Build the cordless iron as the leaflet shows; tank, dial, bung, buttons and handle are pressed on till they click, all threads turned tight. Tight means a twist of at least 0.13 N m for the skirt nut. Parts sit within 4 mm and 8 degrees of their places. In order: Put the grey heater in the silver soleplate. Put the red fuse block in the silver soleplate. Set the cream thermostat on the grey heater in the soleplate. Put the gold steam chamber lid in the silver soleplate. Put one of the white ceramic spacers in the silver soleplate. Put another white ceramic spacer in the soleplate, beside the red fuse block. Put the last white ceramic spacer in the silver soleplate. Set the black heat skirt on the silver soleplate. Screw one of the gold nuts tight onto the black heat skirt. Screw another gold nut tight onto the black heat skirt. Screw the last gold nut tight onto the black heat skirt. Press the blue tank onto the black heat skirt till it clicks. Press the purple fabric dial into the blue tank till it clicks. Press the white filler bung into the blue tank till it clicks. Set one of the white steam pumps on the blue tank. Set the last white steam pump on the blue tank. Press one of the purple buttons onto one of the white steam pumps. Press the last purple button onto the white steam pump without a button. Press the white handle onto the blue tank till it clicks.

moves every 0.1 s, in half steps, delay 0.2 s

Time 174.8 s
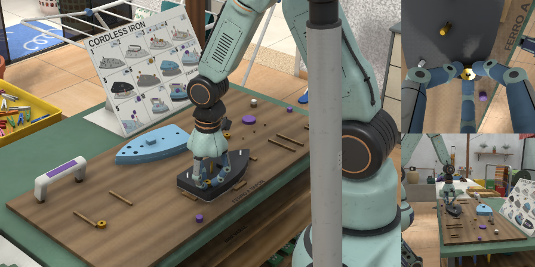C530 R504714558500600500538500408014t500484646i514507645m487507645e541575537

R500500500500612500500
R500498500499612502500
R501498498499610502500
R501500498500612500500
R500500500500612500500
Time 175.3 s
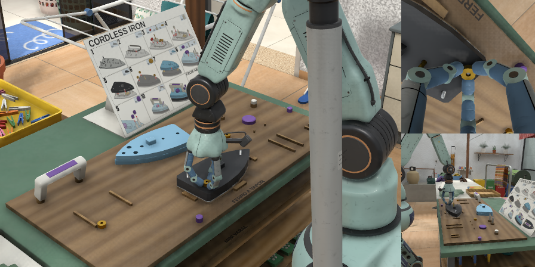C530 R504713558500600500432500427014t500484646i514507646m487507646e541575537

R500498500500610500500
R500498500499612502500
R500500500499612502500
R500500500499612502500
R500498500500612500500
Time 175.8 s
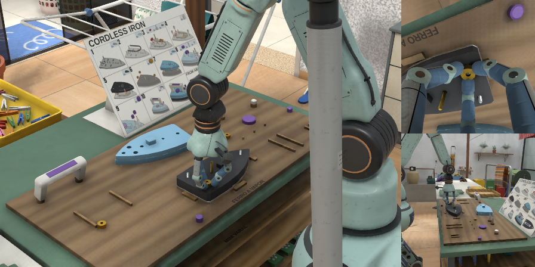C530 R504714558500600500403500522014t500485646i513507646m487507646e541575537

R500498500500612500500
R500500500499610502500
R500500500499610502500
R500498500500610500500
R500498500500612500500
